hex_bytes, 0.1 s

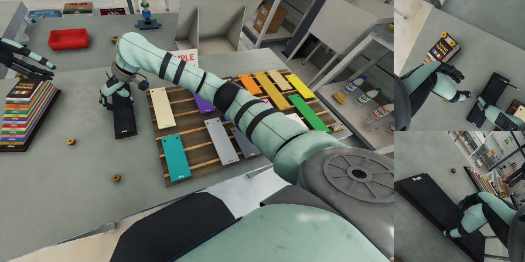R -231 405 325, 0 100 1, -93 0 -36, 53, tips 15 2 104, 18 69 105, 3 68 105. L -367 278 324, 71 69 14, 70 -72 -3, 30, tips 13 -18 104, 20 -60 106, 5 -61 105. Base. Head -26 49. Camera 425, 8 86 50, 100 -9 0

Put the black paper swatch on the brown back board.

80080080080080080053F80D7F380080081F800800821804800800800800800800A05800800800800800800800800800800800800800800
